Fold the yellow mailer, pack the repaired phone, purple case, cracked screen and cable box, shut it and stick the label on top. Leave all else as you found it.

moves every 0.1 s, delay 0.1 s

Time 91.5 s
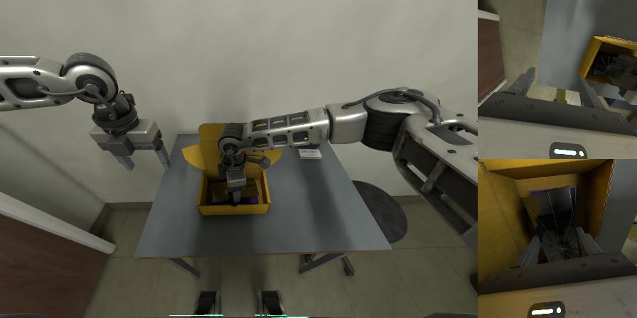C548 R497619321500600499517499402069e564540307 L443582316500600499600500503083e384518274 E500548

R500511500
R500503500
hold
hold
R500500500500500500500
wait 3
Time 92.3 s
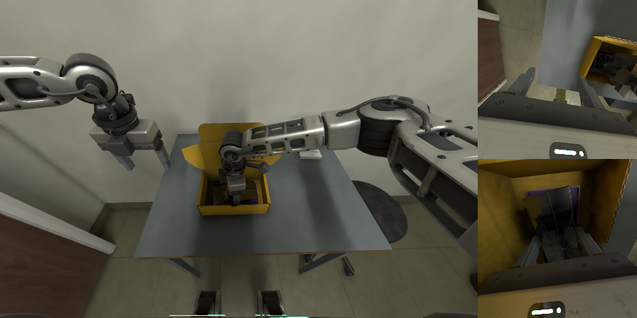C548 R497623321500600500517500402069e563543307 L443582316500600499600500503083e384518274 E500548

R500500500500500500520
hold
hold
hold
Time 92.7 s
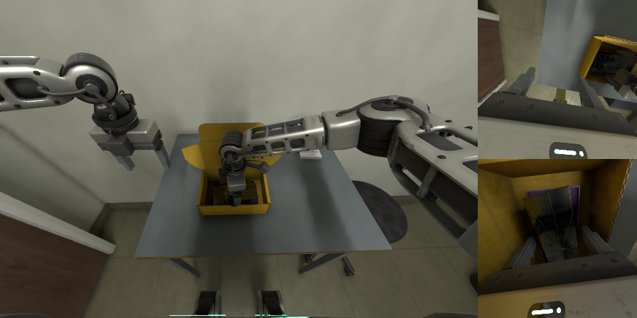C548 R497623321500600500517500401089e563543307 L443582316500600499600500503083e385518274 E500548

R500494500
R501479500
R503465499500499500500
R508460496500497500500
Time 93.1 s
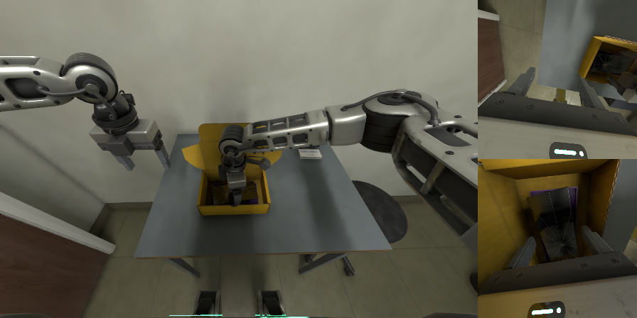C548 R497617321500600500518500402089e564541307 L443582316500600499600500503083e385518274 E500548

R520466495501492499500
R540481497504483496500
R556494498505476495500
R561499499506473494500
